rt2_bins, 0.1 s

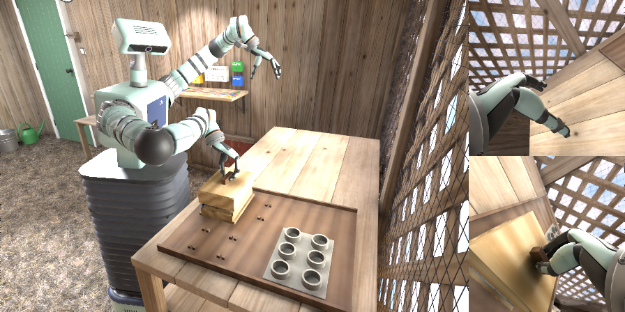R 444 -220 121, -6 -34 -94, 97 -25 3, 12, tips 12 25 104, 18 50 105, 3 49 106. L 544 110 387, 0 1 -100, -100 0 0, 81, tips 13 10 103, 18 -89 104, 3 -90 105. Base. Camera 580 -972 550, -14 90 -42, 99 14 -2

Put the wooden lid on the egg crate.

0 128 129 127 128 128 128 255 128 128 128 128 128 128 128 128 128 128 128 128 128 128 128 0 128 128 128 128 128 128 128 128 128 128 128 128
